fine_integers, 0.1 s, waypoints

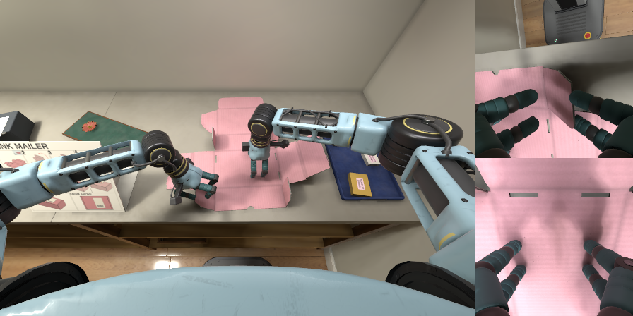R 465 -67 16, 0 0 -100, -100 -6 0, 77, tips 19 -48 131, 19 45 131, -19 47 131, -19 -47 131. L 340 106 40, -14 -36 -92, 6 93 -37, 32, tips 19 24 108, 19 -25 110, -19 -25 109, -19 29 113. Base. Head 0 58. Camera 118 3 605, 53 0 -85, 0 -100 0
46465,-6668,1623,22882,-21517,43,7738,1886,-4829,13092,1857,4529,13057,-1857,4745,13067,-1857,-4657,13070,34024,10623,3977,-1341,-29648,5582,3202,1870,2353,10754,1857,-2469,10958,-1857,-2497,10921,-1857,2856,11270,0,0,0,-12,10112

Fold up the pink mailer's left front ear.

46420,-6604,707,22765,-21668,14,7865,1883,-4668,13134,1857,4753,13093,-1857,4751,13110,-1857,-4607,13117,34643,6057,4764,-675,-29851,5813,3300,1866,2454,11054,1857,-2495,10969,-1857,-2543,10932,-1857,2309,10723,-4,28,-1,65,10058
